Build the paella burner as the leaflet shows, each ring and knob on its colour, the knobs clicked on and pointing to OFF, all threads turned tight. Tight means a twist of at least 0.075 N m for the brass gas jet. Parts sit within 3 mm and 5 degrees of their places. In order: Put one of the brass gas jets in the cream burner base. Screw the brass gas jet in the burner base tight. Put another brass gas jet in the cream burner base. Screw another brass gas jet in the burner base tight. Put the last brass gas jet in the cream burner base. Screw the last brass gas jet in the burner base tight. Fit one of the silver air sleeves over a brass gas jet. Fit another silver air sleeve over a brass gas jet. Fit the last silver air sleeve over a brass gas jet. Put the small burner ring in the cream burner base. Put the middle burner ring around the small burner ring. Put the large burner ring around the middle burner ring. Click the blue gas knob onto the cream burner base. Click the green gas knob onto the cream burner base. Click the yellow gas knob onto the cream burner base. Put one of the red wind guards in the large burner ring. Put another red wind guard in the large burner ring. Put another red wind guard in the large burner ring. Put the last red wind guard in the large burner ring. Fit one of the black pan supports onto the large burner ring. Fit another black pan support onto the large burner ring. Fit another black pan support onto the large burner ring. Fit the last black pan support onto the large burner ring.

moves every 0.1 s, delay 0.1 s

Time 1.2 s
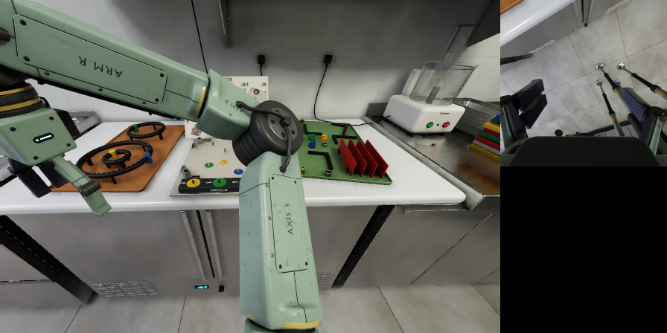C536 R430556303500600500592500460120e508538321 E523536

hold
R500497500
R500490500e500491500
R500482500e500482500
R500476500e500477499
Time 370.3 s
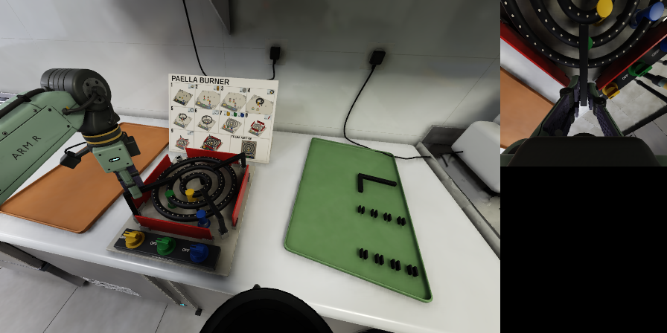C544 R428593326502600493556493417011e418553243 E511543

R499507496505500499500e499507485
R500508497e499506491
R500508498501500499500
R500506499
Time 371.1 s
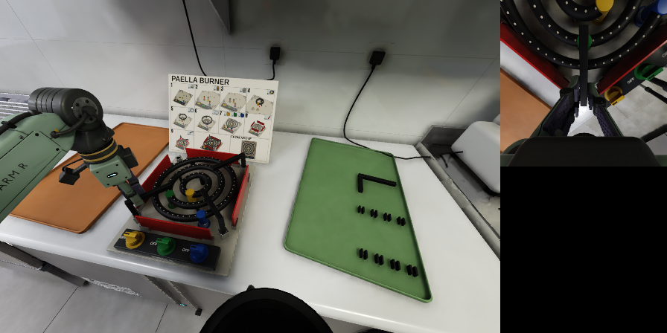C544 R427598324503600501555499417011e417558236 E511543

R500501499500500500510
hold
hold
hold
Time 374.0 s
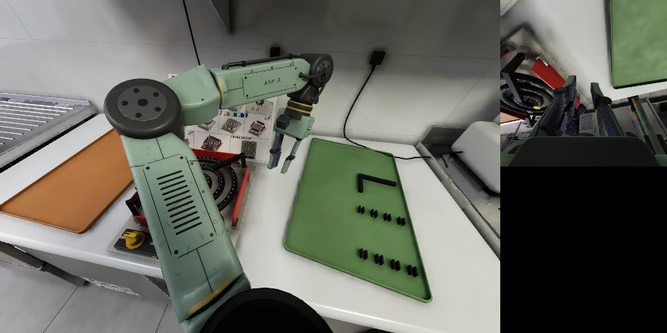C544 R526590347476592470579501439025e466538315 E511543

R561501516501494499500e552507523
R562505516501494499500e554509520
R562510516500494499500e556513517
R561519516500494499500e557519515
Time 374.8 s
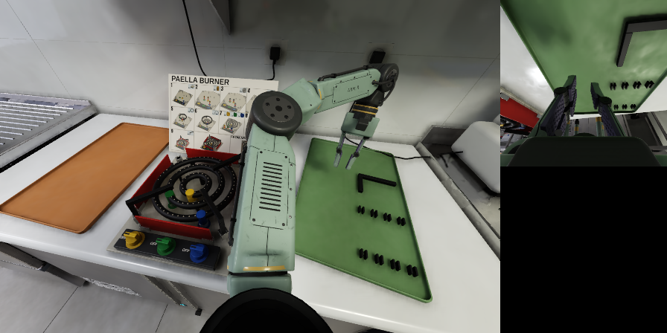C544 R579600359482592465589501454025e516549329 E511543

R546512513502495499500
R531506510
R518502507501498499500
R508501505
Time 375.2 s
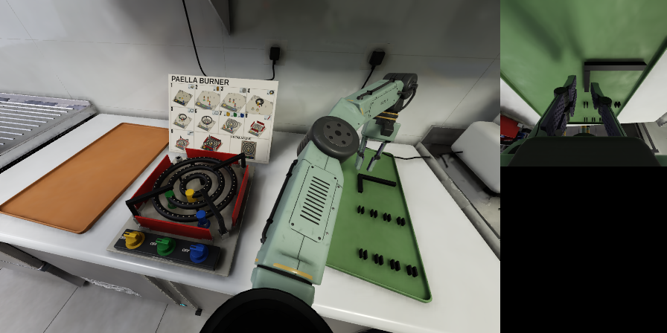C544 R599606363484592465592501460025e542560324 E511543

hold
hold
hold
hold
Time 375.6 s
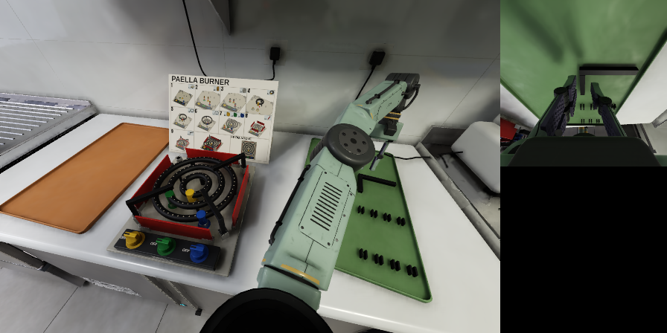C544 R602607364485592465592500461025e547561322 E511543

hold
hold
R498504499
R497509498501500500500
R496514496
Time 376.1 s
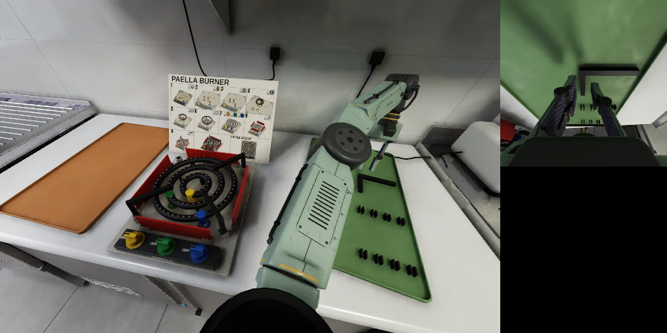C544 R601608364485593465592500461025e546561323 E511543

R496517494
R497517494
R498513495e489500504
R498508497
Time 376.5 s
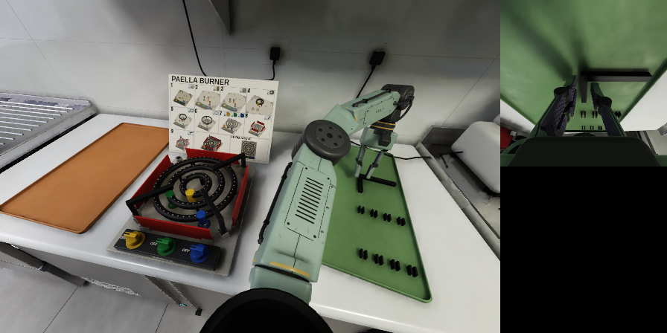C544 R600614362485593466592500461025e538562327 E511543

R499507498
hold
hold
R500500500500500500475
hold
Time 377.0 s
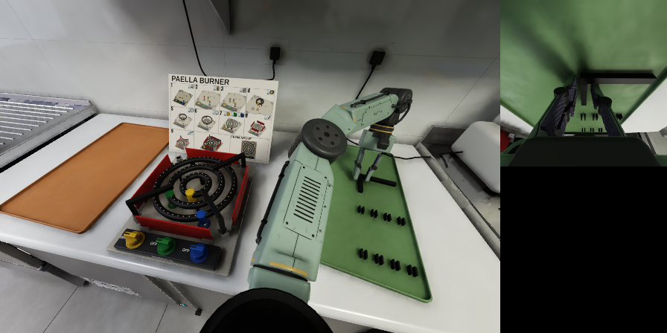C544 R599616361485593466592500461025e536561328 E511543

hold
hold
hold
hold
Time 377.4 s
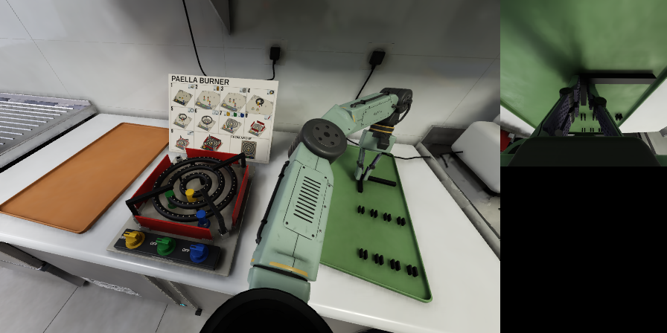C544 R599616361485593466592500461012e536561328 E511543

hold
hold
hold
hold
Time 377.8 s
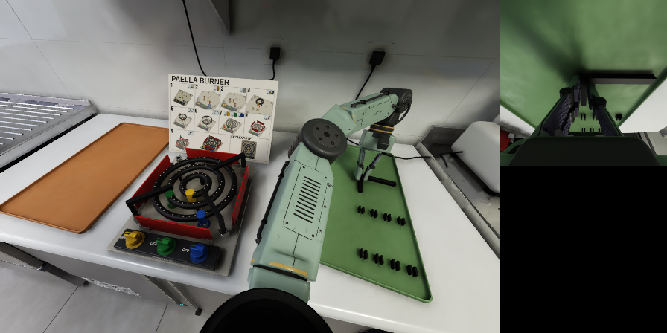C544 R599616361485593466592501461012e536561328 E511543

R499495500
R497488500
R491476501
R483466502500502499500
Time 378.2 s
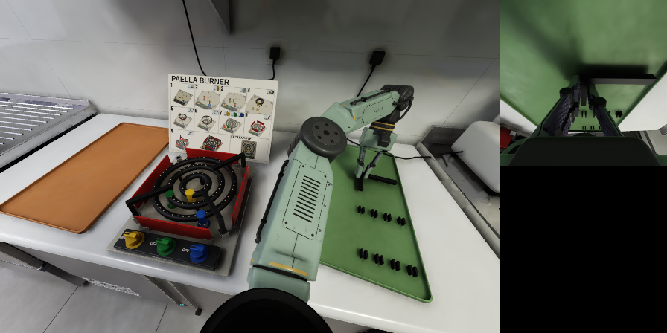C544 R598613361485593466592501461011e536560327 E511543

R472458503499503499500e477475500
R462454504499504500500e472472499
R456457505500504500500e467474500
R455465505500504500500e465478498
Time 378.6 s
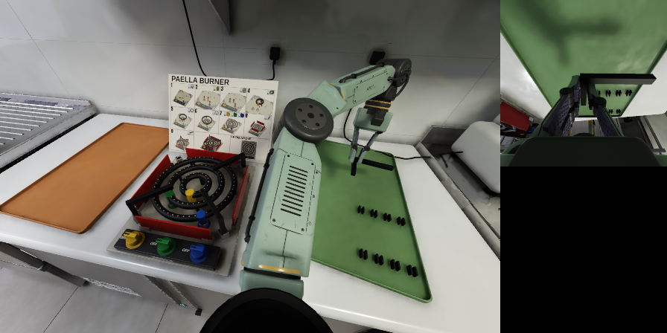C544 R585595363484593467590500457011e526551328 E511543

R454477505499504501500e464483498
R454487504499505501500e464488499
R454495505499505500500e462491498
R455498505499504500500e464494497
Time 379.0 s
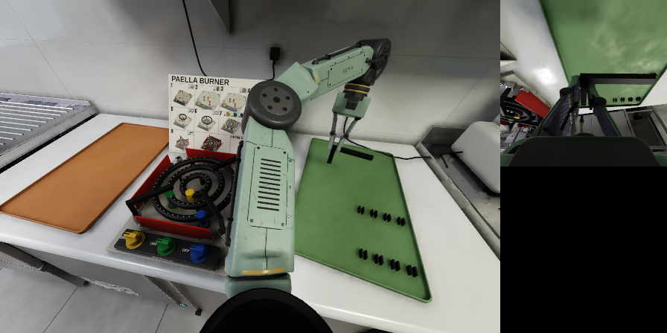C544 R566587365482593468587501451011e510543327 E511543

R454499505499504500500e464495496
R454499505500505500500e465495494
R454500505500505500500e467495493
R454500505500504500500e468496492
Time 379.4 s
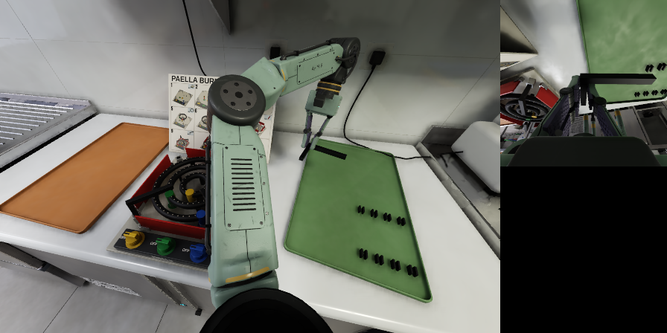C544 R546586367480593470584500445011e494540325 E511543

R454499505499504500500e470497492
R455499505499505500500e472498491
R455499505500505500500e473497490
R455499505500504501500e475498490
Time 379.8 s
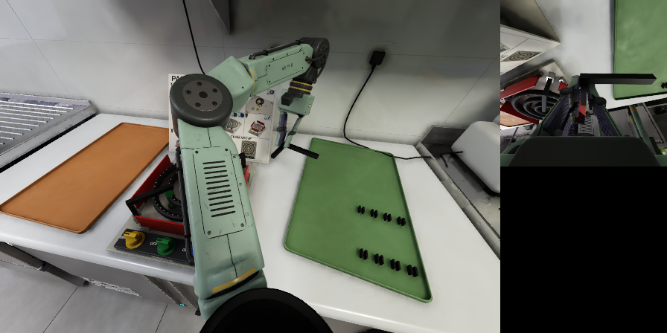C544 R526586370478593471580500440011e481538322 E511543

R455499505500504500500e475499490
R455500505500504500500e476500489
R455500505500504500500e478500489
R455499505499505500500e480500489
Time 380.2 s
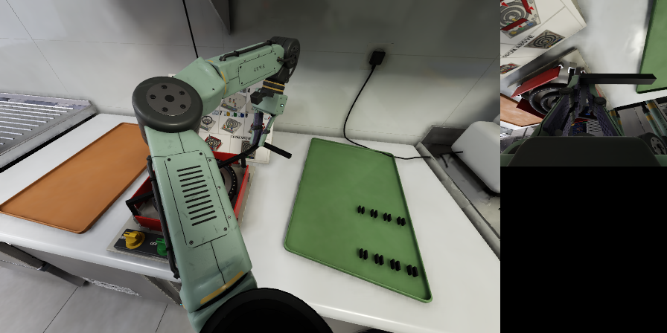C544 R507587372476593472576500435011e469538317 E511543

R454499505500505500500e480500489
R454499505501504500500e479500487
R456500505504504496500e475501483
R455500506507503491500e468502476
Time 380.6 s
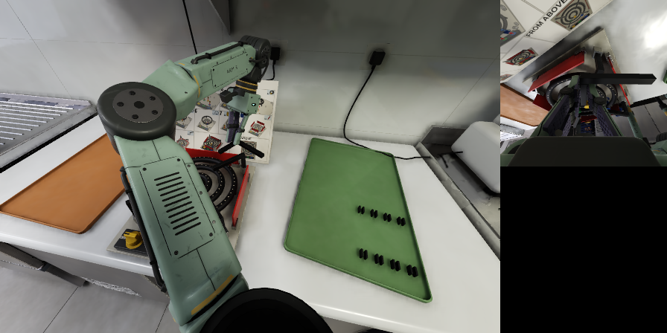C544 R487587374475594475571500430011e460538312 E511543

R456500506512503484500
R457499506517502478500
R457500506520502474500e447524453
R457499506521502471500e451533454
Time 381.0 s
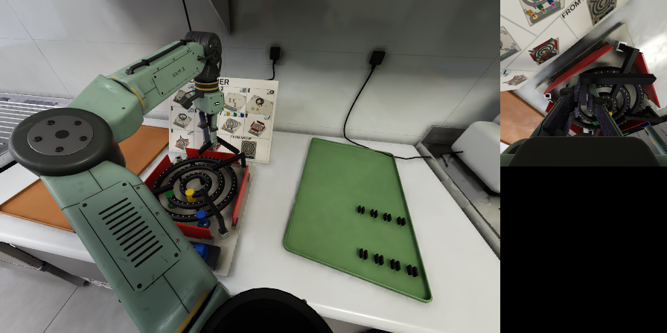C544 R468587377500600495568496427011e442542299 E511543

R456498507521501470500e458541458
R457499506520501470500e466550465
R457503506520501469500e473558473
R457507506520501469500e482560480
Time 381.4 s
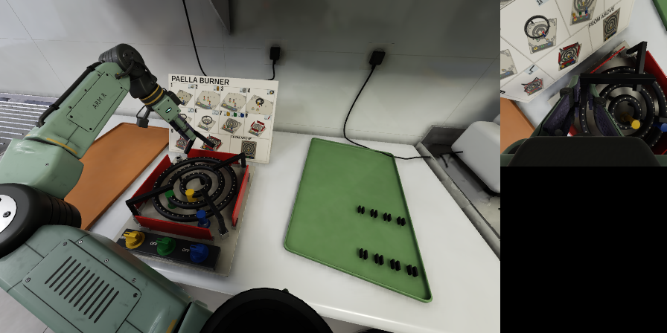C544 R449587380543587524563490423011e424559281 E511543

R462510505517501473500e491552491
R468511505514501477500e498543498
R478508504510501483500
R487505502505500490500
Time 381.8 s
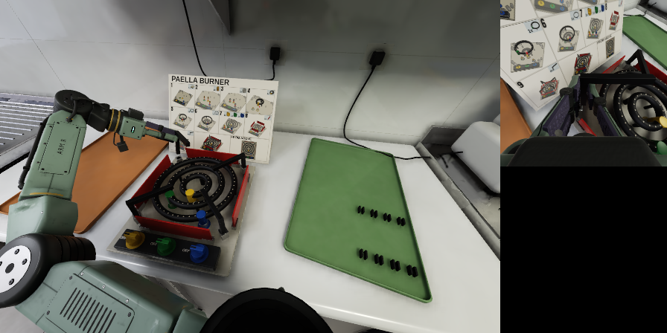C544 R434591383572556540557485419011e419582277 E511543

R494502501502500496500
hold
hold
hold
hold
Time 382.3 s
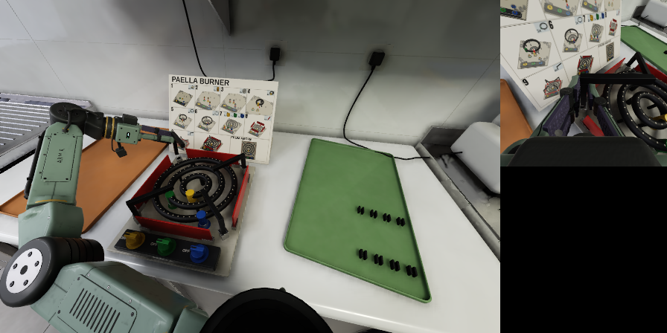C544 R431592383575551542556484418011e420586278 E511543

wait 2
R501507499499500499500
R502513498
R501512498
R500506499
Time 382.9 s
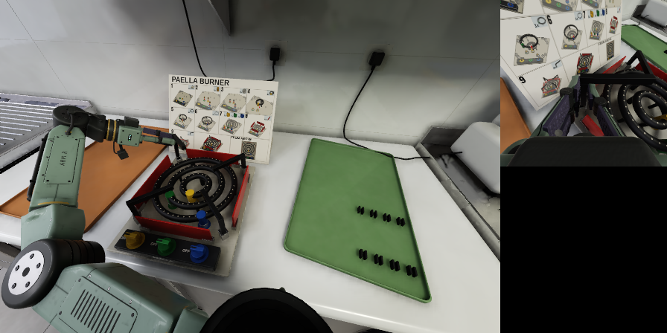C544 R432595383576551541556483419011e420588277 E511543

R500501501
R501500502
R501500503
hold
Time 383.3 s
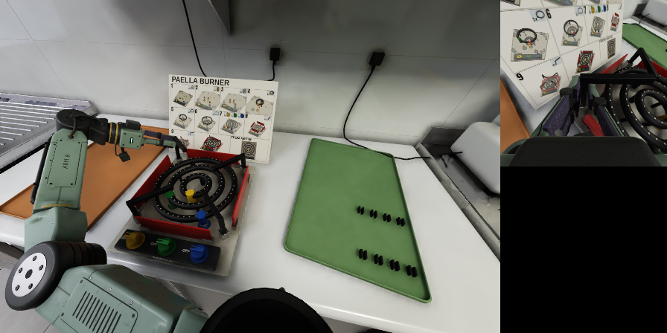C544 R432597383576551541556483419011e420589277 E511543

R500500500502499499500
R500502497505499498500
R499503495509500498500e497516485
R499504494511500498500e497519483
